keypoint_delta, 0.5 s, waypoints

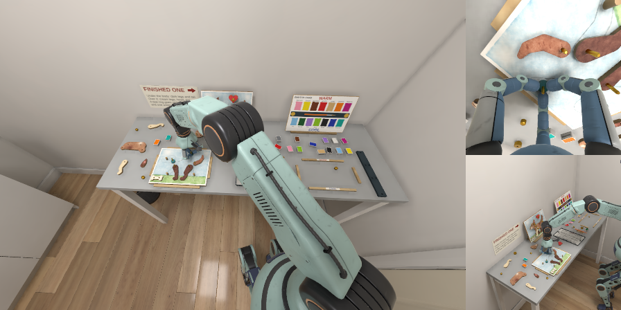R -208 647 470, 0 100 0, -95 0 -30, 14, tips 0 -16 133, 13 7 133, -13 7 133. Base. Camera 665, 0 81 58, 100 0 0

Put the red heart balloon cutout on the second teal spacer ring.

R500499499522501509478501496t500489500i511507500m489507500
